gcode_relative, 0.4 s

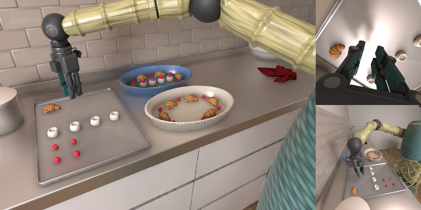R 864 200 96, -2 -1 -100, -95 -31 2, 26. Base. Camera 107 366 475, 68 -51 -53, -60 -80 1

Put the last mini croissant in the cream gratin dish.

G91 G1 X49.4 Y51.2 Z-10.8 A-0.1 B0.1 C-12.8 S44.0
